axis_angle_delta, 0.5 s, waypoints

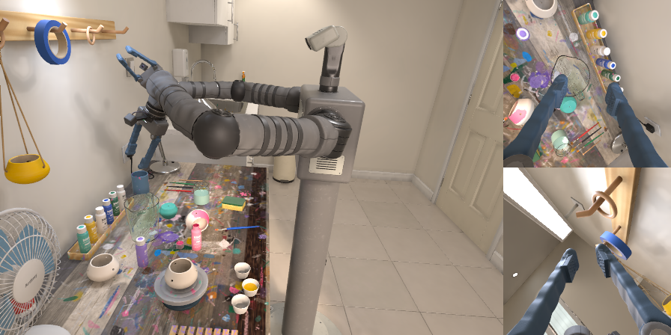R 728 -1 630, 32 75 58, 75 18 -64, 26. L 617 213 339, 43 -6 -90, 77 -49 40, 56. Camera 184 1088 714, 7 -92 -39, -99 -10 5

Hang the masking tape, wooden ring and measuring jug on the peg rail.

right position: 0.0 0.0 0.0
left position: -2.6 -2.3 -17.7; rotation: 0.05 0.99 0.10 22.8
